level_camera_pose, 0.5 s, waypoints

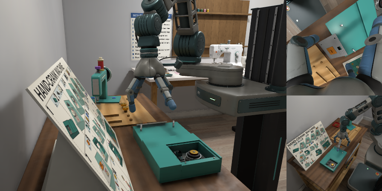R 26 224 719, 4 99 -9, -87 -1 -50, 119, tips 0 -69 157, 124 0 138, 0 69 158, -123 0 139. Base. Camera 324, 0 26 97, 100 0 0
R507556430504599491413499450119t500500500i500500500m500500500r500500500 B500500500

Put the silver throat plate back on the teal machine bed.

R504563431504599489404501472123t500498500m500502500
